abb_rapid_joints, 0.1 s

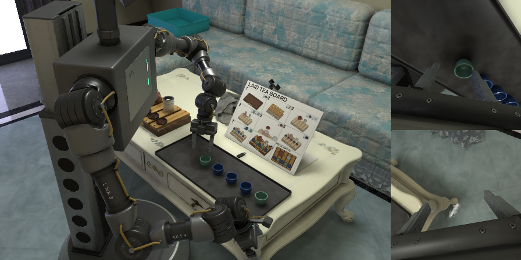R joints 19 15 -16 95 -60 -67 74, 559 -188 547, 47 14 -87, 13 -99 -9, 110. L joints 38 66 -79 124 -58 -28 35, 272 334 532, -3 -20 -98, 99 -14 0, 66. Torso joints 545. Base. Camera 522 -1007 1505, -17 82 -54, 98 21 0
T_ROB_R: MoveAbsJ [18.8,15.5,-16.4,95.0,-60.2,-67.3,74.1], vmax, fine, tool0;
T_ROB_R: g_MoveTo 110.0;
T_ROB_L: MoveAbsJ [37.6,66.0,-79.3,124.0,-58.3,-27.7,35.4], vmax, fine, tool0;
T_ROB_L: g_MoveTo 65.8;
Set_torso [545.2];
Set_base [0.0,0.0,0.0];

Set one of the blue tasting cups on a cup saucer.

T_ROB_R: MoveAbsJ [18.8,15.5,-16.3,95.0,-60.2,-67.2,74.0], vmax, fine, tool0;
T_ROB_L: MoveAbsJ [42.7,56.8,-78.8,118.9,-65.5,-26.7,38.8], vmax, fine, tool0;
Set_base [0.0,0.3,0.0];
